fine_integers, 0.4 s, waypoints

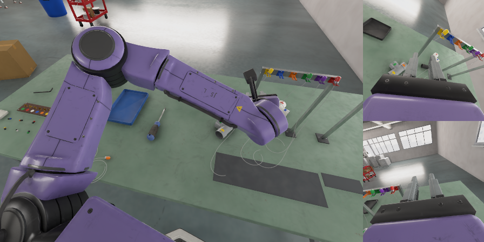R 676 -366 355, 98 18 0, 18 -98 0, 30. L 571 -14 271, 91 6 -42, 20 -93 30, 30. Base. Head 25 50. Camera 120 32 616, 58 27 -77, 42 -91 0
67576,-36613,35481,-21257,-1955,-21312,2952,57117,-1399,27148,24762,5072,16096,2952,0,0,0,4361,8717

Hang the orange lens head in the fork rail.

67569,-36596,35481,-21261,-1952,-21318,2952,51773,10739,21913,25030,11119,11860,2952,5,0,1,4356,8714
